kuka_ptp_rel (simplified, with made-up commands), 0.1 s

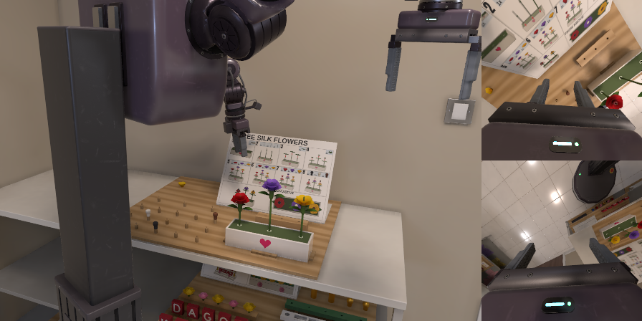R joints 27 137 -18 125 -77 43 110, 291 -439 558, 0 0 -100, 0 100 0, 110. L joints 81 49 -100 90 -63 -9 -73, 537 244 255, 16 -7 -98, -38 -93 0, 49. Torso joints 935. Base. Camera -395 -692 622, 68 68 -29, 71 -70 3

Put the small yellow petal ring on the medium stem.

R: PTP_REL {A1 -0.09, A2 0.22, A3 0.24, A4 -0.23, A5 -0.17, A6 0.34, A7 -0.22}
L: PTP_REL {A1 1.38, A2 1.81, A3 -2.56, A4 -0.98, A5 1.58, A6 1.54, A7 -0.07}
SET_torso({t1 -2.2})
